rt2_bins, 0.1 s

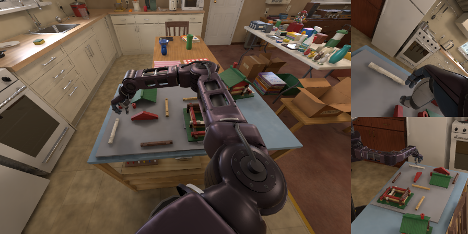R 574 -153 934, 0 0 -100, 80 60 0, 26, tips 13 20 105, 19 59 106, 5 59 105, -9 33 56, -18 33 50. Base. Head -45 49. Camera 107 -57 1359, 46 -46 -76, -70 -71 0

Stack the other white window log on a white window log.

0 135 140 123 128 129 141 173 128 128 128 128 128 128 128 128 128 128 128 128 128 128 128 128 128 128 128 128
